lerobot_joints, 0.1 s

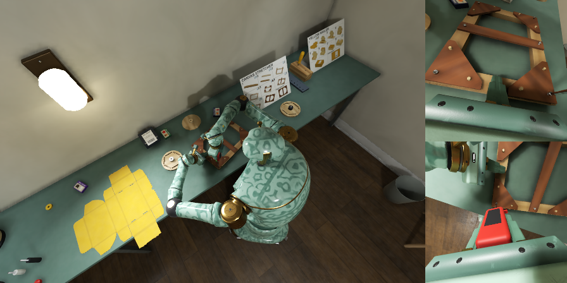R joints 110 14 -82 113 -120 118 46, 388 1 968, 1 0 -100, 24 -97 0, 42. L joints 84 32 -91 92 -82 50 -68, 509 -13 813, -8 -76 -65, -99 11 -1, 0. Torso joints 221. Base. Camera 20 371 1999, 37 -36 -86, -79 -61 -9
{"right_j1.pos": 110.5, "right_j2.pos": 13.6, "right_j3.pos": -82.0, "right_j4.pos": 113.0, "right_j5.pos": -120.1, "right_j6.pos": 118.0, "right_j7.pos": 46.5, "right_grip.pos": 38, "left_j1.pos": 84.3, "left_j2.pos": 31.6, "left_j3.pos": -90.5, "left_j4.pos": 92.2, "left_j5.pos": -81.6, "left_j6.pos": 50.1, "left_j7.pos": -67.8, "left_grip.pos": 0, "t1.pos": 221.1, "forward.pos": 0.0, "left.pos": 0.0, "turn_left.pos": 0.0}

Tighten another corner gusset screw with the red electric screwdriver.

{"right_j1.pos": 110.4, "right_j2.pos": 13.6, "right_j3.pos": -82.0, "right_j4.pos": 113.1, "right_j5.pos": -120.1, "right_j6.pos": 118.0, "right_j7.pos": 46.5, "right_grip.pos": 29, "left_j1.pos": 84.3, "left_j2.pos": 31.4, "left_j3.pos": -90.8, "left_j4.pos": 91.9, "left_j5.pos": -81.8, "left_j6.pos": 50.1, "left_j7.pos": -67.7, "left_grip.pos": 0, "t1.pos": 221.0, "forward.pos": -0.1, "left.pos": 0.1, "turn_left.pos": 0.0}
